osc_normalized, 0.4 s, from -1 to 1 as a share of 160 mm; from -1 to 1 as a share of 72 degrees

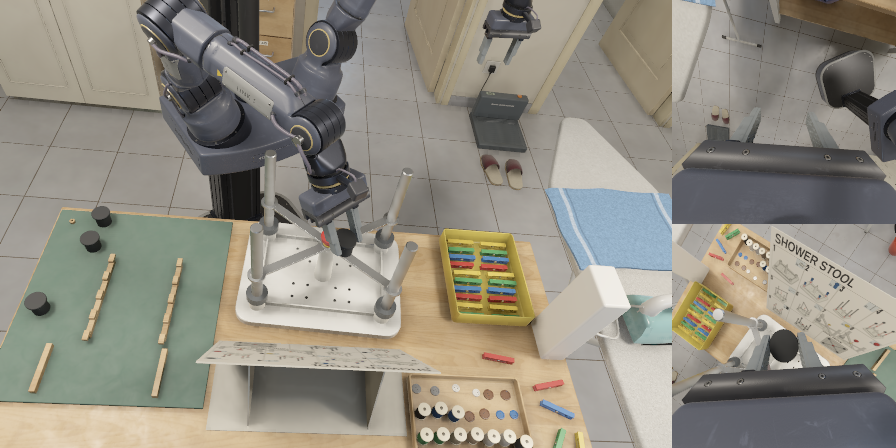R 636 -172 369, 43 10 -90, 6 -100 -8, 38. L 365 506 382, 0 0 -100, -46 -89 0, 65. Base. Camera 981 -544 1061, -44 43 -79, 57 81 13

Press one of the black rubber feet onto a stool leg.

[0.254, 0.572, 0.125, -0.042, -0.022, 0.082, 0.36, 0.000, 0.002, -0.001, 0.000, 0.000, 0.000, -0.19, 0.000, 0.000, 0.000]
